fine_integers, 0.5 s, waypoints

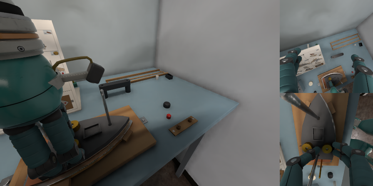R 304 99 63, 0 0 -100, -89 -46 0, 32, tips 0 -25 145, 12 24 147, -12 24 147. L 539 183 402, 50 -6 -86, -1 -100 6, 126, tips 0 75 145, 12 -74 147, -12 -74 147. Base. Head -8 32. Camera 196 -12 225, 84 -12 -53, -14 -99 0
30430,9863,6321,-26856,16261,33,3154,0,-2496,14528,1152,2368,14658,-1151,2367,14683,53857,18264,40244,29747,54,8035,12610,0,7513,14545,1152,-7405,14655,-1152,-7405,14655,0,0,0,-1395,5575

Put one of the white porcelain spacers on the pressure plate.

30448,9841,7516,-26855,16263,23,3361,0,-2632,14519,1151,2443,14663,-1151,2532,14678,53864,18247,40258,29746,54,8039,12610,0,7513,14545,1152,-7405,14655,-1151,-7405,14655,-1,1,1,-1412,5558
